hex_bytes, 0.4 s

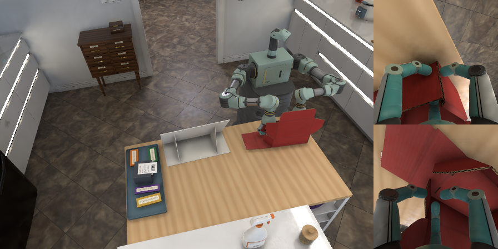R 427 1300 1129, 2 98 -21, 98 2 19, 25, tips 0 -27 132, 16 8 133, -15 8 133. L 657 1347 1230, 3 97 -23, 99 0 12, 12, tips 0 17 131, 17 -8 130, -1 -6 127. Base. Camera 1370, -6 72 69, 100 8 0

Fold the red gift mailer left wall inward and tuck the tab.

7FE7E0789800800800D8280084F800800800800800800800800800800800800800FFF80080080080D7F281A800800800800800800
